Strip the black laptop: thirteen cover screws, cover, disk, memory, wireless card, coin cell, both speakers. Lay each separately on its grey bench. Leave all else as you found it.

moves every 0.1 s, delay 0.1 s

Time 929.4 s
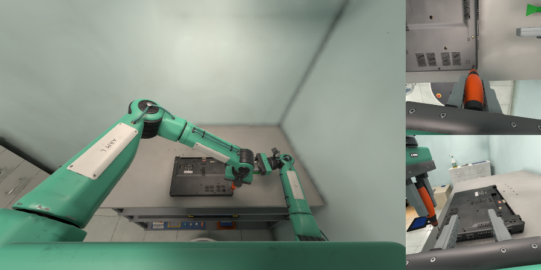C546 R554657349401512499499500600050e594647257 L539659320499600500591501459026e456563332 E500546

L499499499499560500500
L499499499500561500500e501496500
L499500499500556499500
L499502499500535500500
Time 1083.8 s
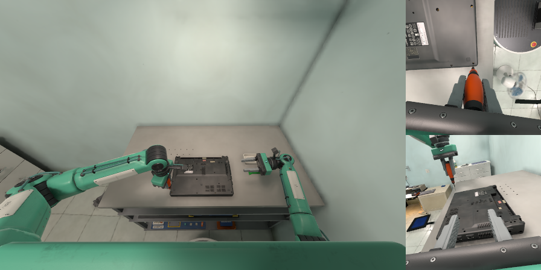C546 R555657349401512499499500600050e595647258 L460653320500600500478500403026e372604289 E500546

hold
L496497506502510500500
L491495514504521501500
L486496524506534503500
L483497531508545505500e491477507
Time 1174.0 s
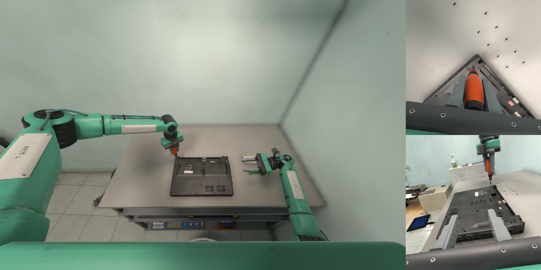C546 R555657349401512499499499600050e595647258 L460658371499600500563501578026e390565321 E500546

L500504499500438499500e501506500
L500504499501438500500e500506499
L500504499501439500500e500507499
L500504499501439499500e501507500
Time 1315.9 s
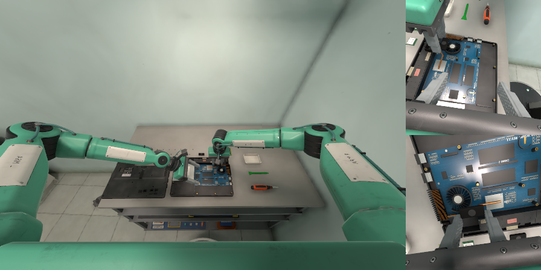C546 R520671367500600500400500498038e596580326 L490657337575566501501500400107e375571308 E500546

R488508550 L452482520
R489516545 L456483519
R492523535 L467486514
R495526524 L479491509
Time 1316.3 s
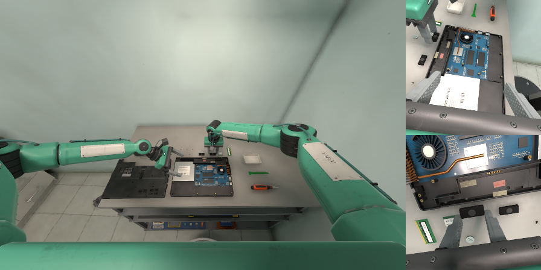C546 R515678387500600500400500499038e579586329 L471650345575566501501500400110e362572294 E500546

R498522512 L492496503
R500514504
R501508500 L502499499
hold
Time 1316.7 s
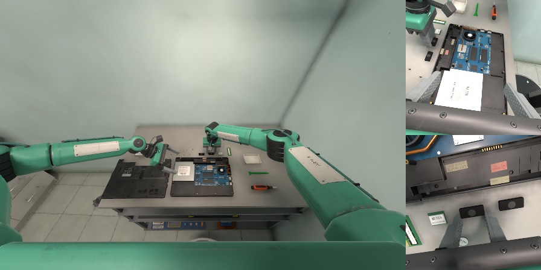C546 R514685390500600500400500498038e572590328 L468649346575566500501500400110e361572293 E500546

R501501499
R501500499500500500512
hold
R501499498
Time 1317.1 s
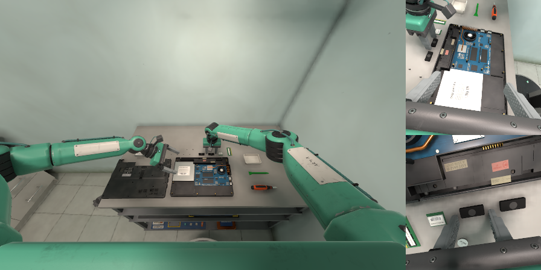C546 R514685391500600500400500499050e572591328 L469649346576566500501500400110e361572293 E500546

hold
hold
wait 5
R502499498
hold
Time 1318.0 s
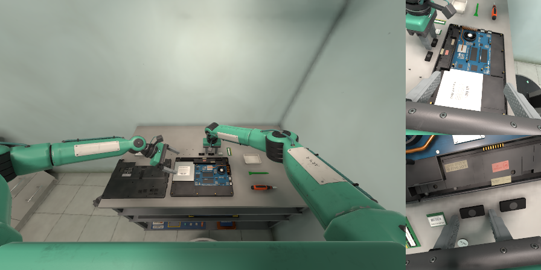C546 R514685390500600500400500498050e572591328 L469649346575566500501500400110e361572293 E500546

hold
hold
R501494499
R501488498
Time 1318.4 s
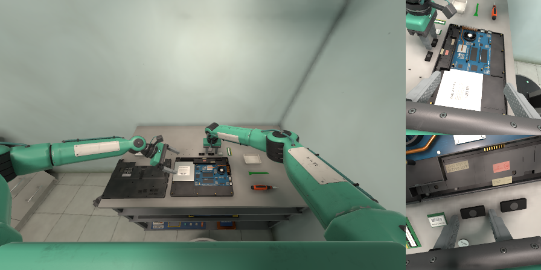C546 R514685390500600500400500498050e573590328 L469649346575566500501500400110e361572293 E500546

R502478497502500501500
R503469494504500501540
R504459489506500500540
R504453485507500500540
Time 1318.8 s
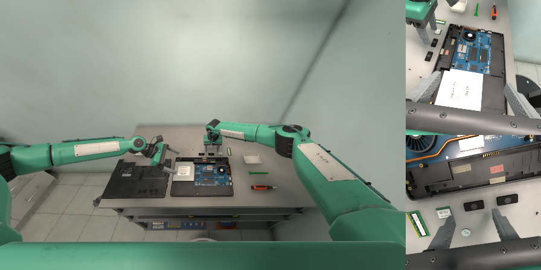C546 R515672388499600506400500498085e582582329 L469649346576566500501500400110e361572293 E500546

R505453479507500500525
R507456474506500500500e531468498
R508459472506500500500e529471496
R507463473505500500500
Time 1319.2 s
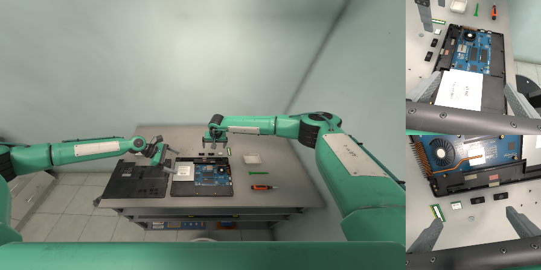C546 R518653378499599517400500498110e597568328 L468649346576566500501500400110e361572293 E500546

R505474479504500500500
R504483486
R502492493
R500497498500500500500
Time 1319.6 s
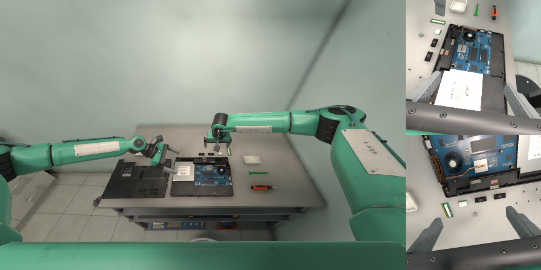C546 R519645372499598521400500498110e602564327 L468649346575566500501500400110e361572293 E500546

hold
hold
hold
hold
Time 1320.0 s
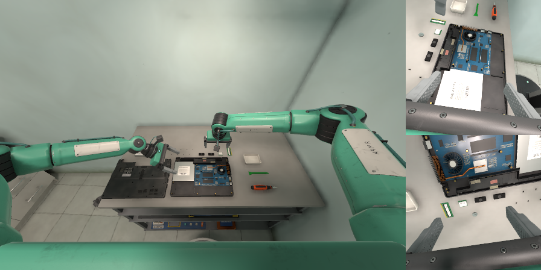C546 R519645372499598521400500498110e602564327 L468649346575566500501500400110e361572293 E500546

hold
hold
hold
hold
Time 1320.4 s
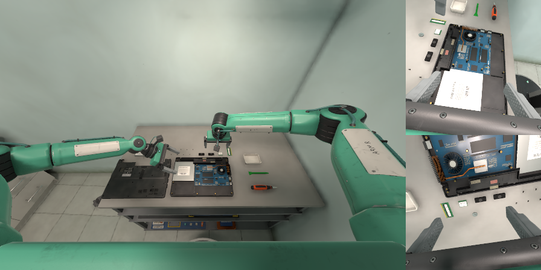C546 R519645372499598521400500498110e602564327 L468649346575566500501500400110e361572293 E500546

done
